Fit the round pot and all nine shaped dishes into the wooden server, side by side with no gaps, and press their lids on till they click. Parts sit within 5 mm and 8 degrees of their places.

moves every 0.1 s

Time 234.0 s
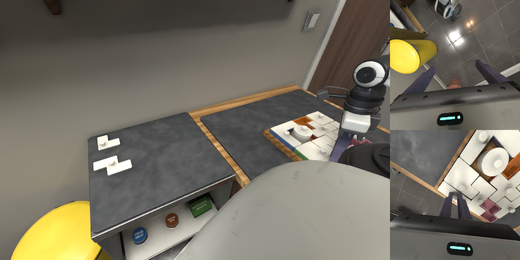C540 R605610342511599493560500580016e620532276 L382596195500600500501500400128e413516128 E452540

R499502502
hold
hold
R498502501
R498502500
hold
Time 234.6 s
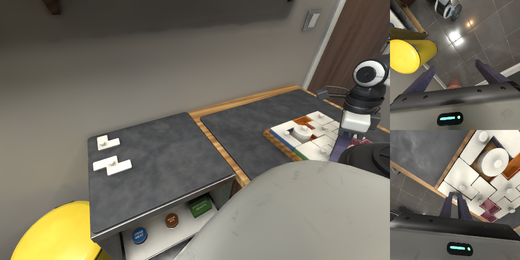C540 R605609341511599492559500580016e620532276 L382596195500600500501500400128e413516128 E452540

hold
R498502499
hold
hold
R500502498
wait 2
R501502499
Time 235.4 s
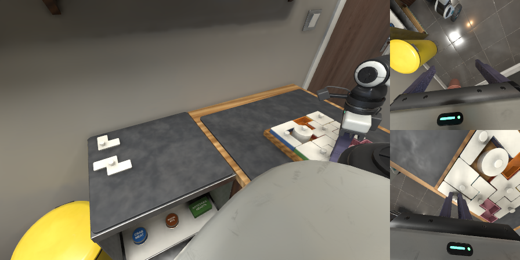C540 R605609341510599493560499580016e620532275 L382596195500600500501500400128e413516128 E452540

R502502500
hold
R501502500
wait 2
R500502501
hold
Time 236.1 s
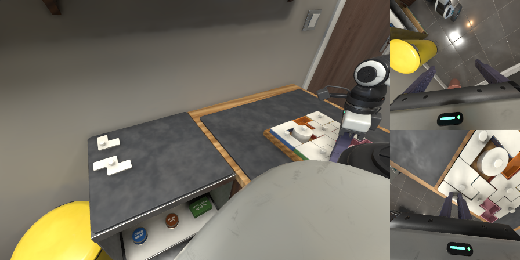C540 R605609342510599492560500580016e620532276 L382596195500600500501500400128e413516128 E452540

hold
R499502501
hold
R498502501
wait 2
R499497501
R499493500
R500491500
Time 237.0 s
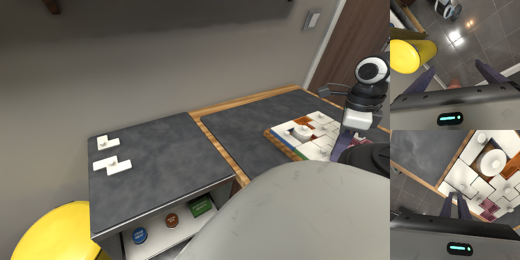C540 R605607341510599492560500580016e620531275 L382596195500600500501500400128e413516128 E452540

R500492499
R500495499
hold
hold
R500501500502500501500
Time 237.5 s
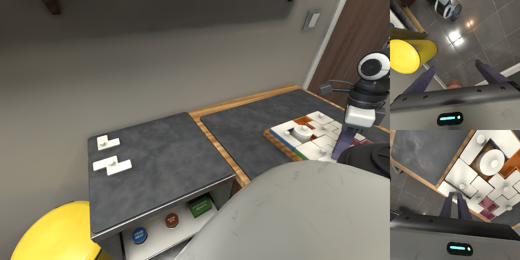C540 R605606341510599493560500580016e619531275 L382596195500600500501500400128e413516128 E452540

R500503500504499502500
R500504500506498503500
R500504501508498503500
R500503501507499503500
R500502500504499502500
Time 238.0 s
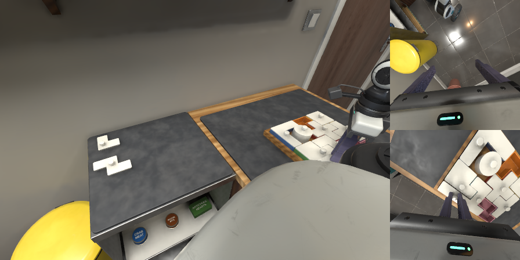C540 R605608341505600504558494581016e620534267 L382596195500600500501500400128e413516128 E452540

hold
hold
hold
R500502500
R500503500
R500503501
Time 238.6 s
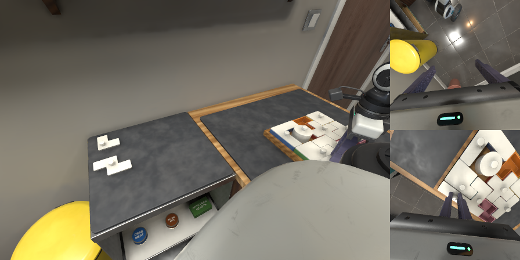C540 R605609341505600505557493582016e620534266 L382596195500600500501500400128e413516128 E452540

R500502500
hold
R500501499
R501501499
R501500498
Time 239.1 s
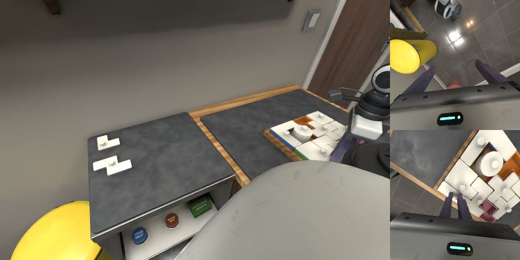C540 R605609341505600505557493582016e620534265 L382596195500600500501500400128e413516128 E452540

R501500499498501499500e500501505
R500501500496500498500e501501510
R500502500496500498500
R500502500497500499500
R500502500498500499500
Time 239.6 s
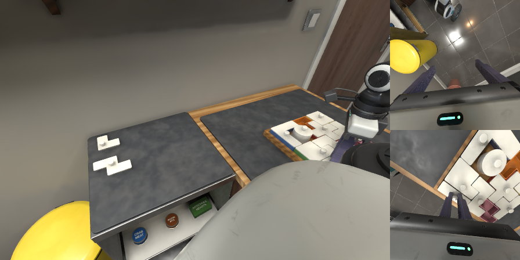C540 R605610341507600500557496582016e620534269 L382596195500600500501500400128e413516128 E452540

R500502500
R500502500
hold
hold
R500508500
R500513500
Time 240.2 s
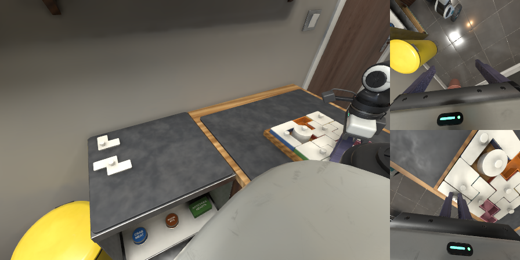C540 R605611341508600499558496582016e620534270 L382596195500600500501500400128e413516128 E452540

R500513500
R500512499
R500507499
R500502499
R500501499
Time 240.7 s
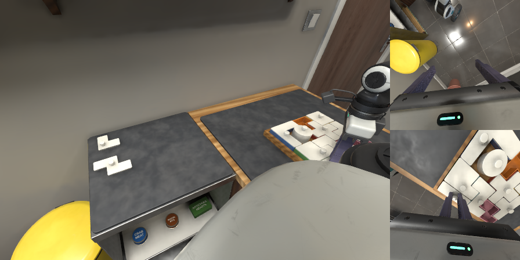C540 R605611341508600500558496582016e620534270 L382596195500600500501500400128e413516128 E452540

hold
hold
R500501500499500501510
hold
hold
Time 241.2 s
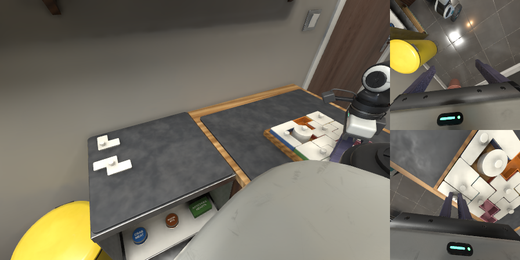C540 R605611341508600499557496582016e620534270 L382596195500600500501500400128e413516128 E452540

hold
hold
hold
hold
hold
R499489500500500500503
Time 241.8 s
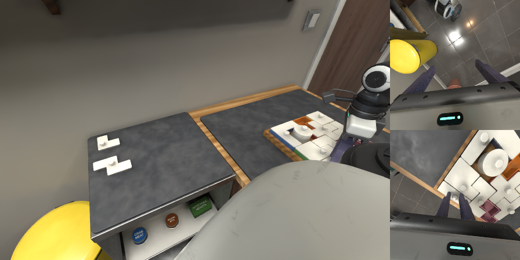C540 R605609341507600499557497582026e620533270 L382596195500600500501500400128e413516128 E452540

R495479503500499500500
R479482512500493500500
R462491522500487501500e499502531
R454498526500485501500e497506540
R452500525500484501500
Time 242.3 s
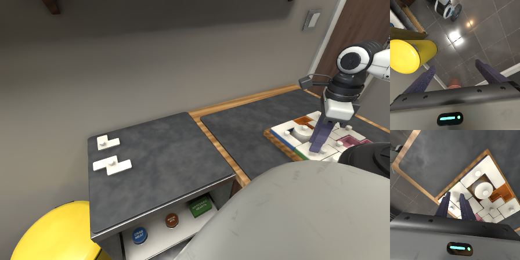C540 R588604351506600500541497591029e619533282 L382595195500600500501500400128e413516128 E452540

R451500522500485501500
R450500521500485501500
R450500519500485501500
R449500517500486501500e483510542
R448500515501487501500e480511541
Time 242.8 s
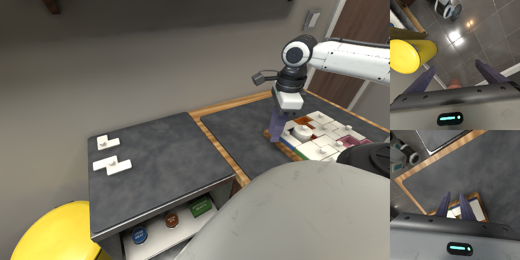C540 R560603361505600501513498599029e612535306 L382595195500600500501500400128e413516128 E452540

R448500513501486501500e476509540
R448500511500486501500e474511539
R447500510500487501500
R446500508500487501500
R447501505500487501500
